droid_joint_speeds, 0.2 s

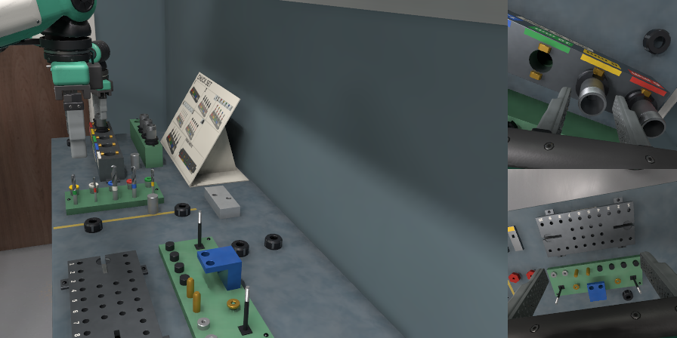R joints 127 77 -109 115 -75 102 -141, 461 -424 334, 0 0 -100, 0 100 0, 110. L joints 101 65 -112 98 -87 77 -135, 576 431 134, 0 0 -100, -23 97 0, 50. Torso joints 700. Base. Camera 436 -1146 568, 39 84 -38, 91 -40 6

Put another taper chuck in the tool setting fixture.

[0.00, 0.00, 0.00, 0.00, 0.00, 0.00, 0.00, 0.00, 0.17, -0.04, 0.16, -0.07, 0.13, 0.26, -0.16, 0.54, 0.000, 0.000, 0.000, 0.00]
